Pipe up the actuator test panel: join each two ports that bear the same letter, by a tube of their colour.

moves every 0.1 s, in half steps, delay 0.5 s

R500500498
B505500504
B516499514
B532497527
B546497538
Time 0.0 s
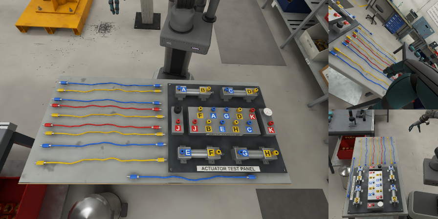C563 R461592416500600500478500402081t513490603i518589604m503590605e526545490

B555497546
B557497548
B553497546
B544497538
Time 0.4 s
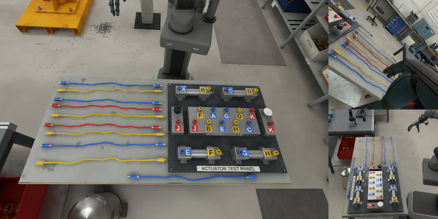C563 R463592408500600499482499402081t513490603i518589604m503590605e523545484

B531498527
B516499513
hold
hold
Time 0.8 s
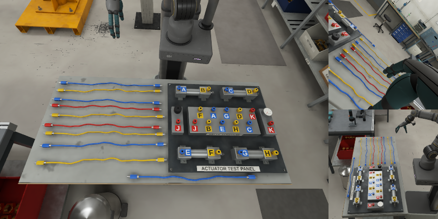C563 R466592375500600500496500400081t513490603i518589604m503590605e517545460

hold
hold
hold
hold
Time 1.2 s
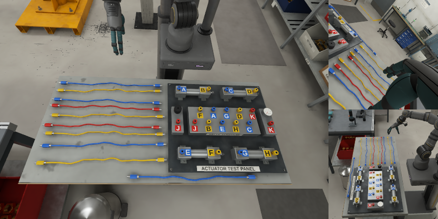C563 R470592363500600500501500400081t513490603i518589604m503590605e516545451

hold
R500506498e500506500
R500520498e500520500
R500536498e500536500
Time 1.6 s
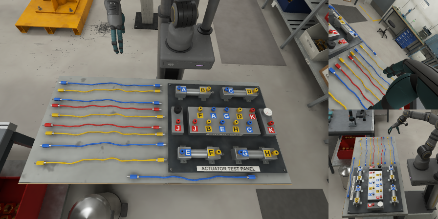C563 R469592364500600500501500400081t513490603i518589604m503590605e516545451

R500552498e500548500
R500564498e500552500
R500562498e500552500
R500554498e500552500
R498550498e500552500
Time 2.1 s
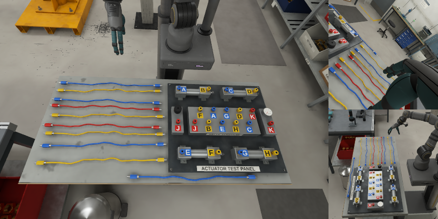C563 R469595364500600500501500400081t513490603i518589604m503590605e516548451

R500548498e500552500
R500550498e500552500
R500550498e500552500
R500546498e500552500
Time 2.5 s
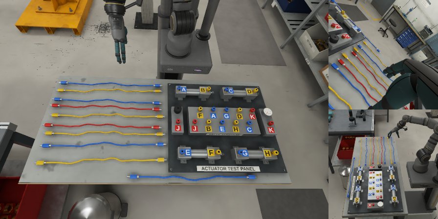C563 R470606364500600500501500400081t513490603i518589604m503590605e516557451

R500532498e500544500
hold
hold
hold
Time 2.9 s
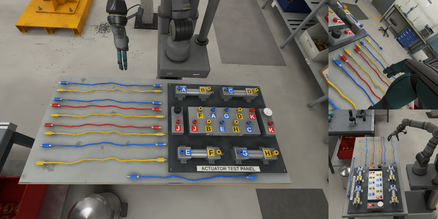C563 R469615364500600500501500400081t513490603i518589604m503590605e516566451

hold
hold
hold
Ri499500500m500489500
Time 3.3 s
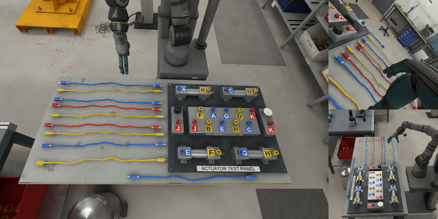C563 R470619364500600500501500400081t513490603i518589604m503590605e516572451

Ri497500500m500467492
Ri496500500m501453473
Ri496500500m502462461
Rm502481467
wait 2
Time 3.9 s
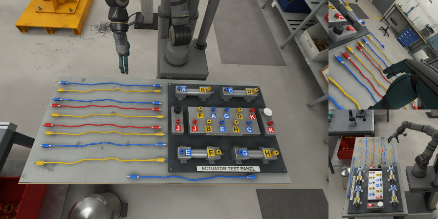C563 R470619364500600500501500400080t513490603i517589604m503575604e516572451

hold
R505508484506510502500t500504501i500491501
R515518465514520503500t500510501i500486501
R526536441524530503500t500512501i500485501
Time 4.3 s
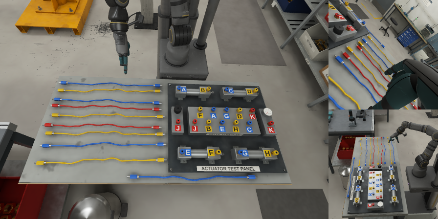C563 R470619364500600500501500400061t513489603i513589604m505537564e516572451

R535552421532534499500t500513500i500487500
R537568407533530483500t500511500i500487500
R536578403527520465500t500512500i500488500
R531578413514510449500t500512500i500489500
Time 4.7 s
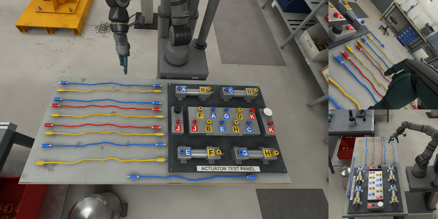C563 R470620362499600503496503400052t513494604i513580605m505537563e517570448

R527572425498504442500t500510500i500495500
R522564443484500439500t500509500i500496500
R521558459472498437500t500503499i501493499m500500499
R519550473466494437500t501517495i503479493m500500498
